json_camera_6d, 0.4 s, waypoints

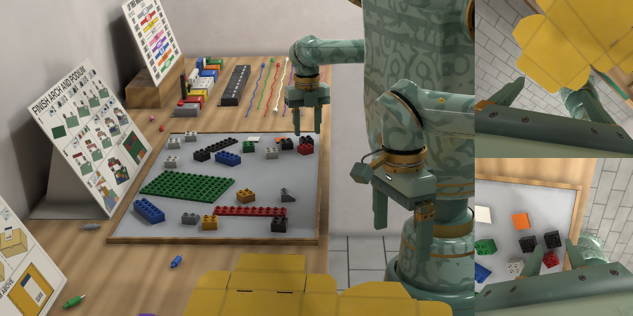R 184 -74 1976, 4 92 38, 98 -11 18, 44. L 256 124 1172, 5 93 37, -35 -33 88, 110. Base. Camera 736, -6 -93 -37
{"right": {"position": [0.184, -0.074, 1.976], "rotation": [-0.206, -0.366, 0.908, 0.978, -0.114, 0.176], "gripper": 0.044}, "left": {"position": [0.256, 0.124, 1.172], "rotation": [-0.934, 0.178, -0.310, -0.354, -0.329, 0.876], "gripper": 0.110}, "base": [0.000, 0.000, 0.000]}

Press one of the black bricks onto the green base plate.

{"right": {"position": [0.183, -0.068, 1.980], "rotation": [-0.214, -0.357, 0.909, 0.976, -0.119, 0.183], "gripper": 0.044}, "left": {"position": [0.256, 0.124, 1.172], "rotation": [-0.934, 0.179, -0.310, -0.354, -0.329, 0.876], "gripper": 0.110}, "base": [0.000, 0.000, 0.001]}
